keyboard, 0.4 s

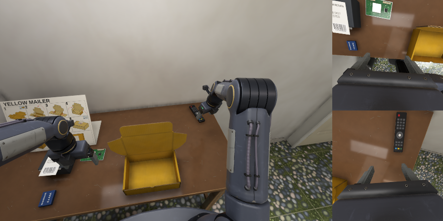R 223 621 584, -11 97 21, 89 1 46, 80. L -331 553 258, 0 100 0, 99 0 14, 100. Base. Camera 766, 0 71 71, 100 0 0

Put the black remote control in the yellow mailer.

R> d9 f48 w83 e8
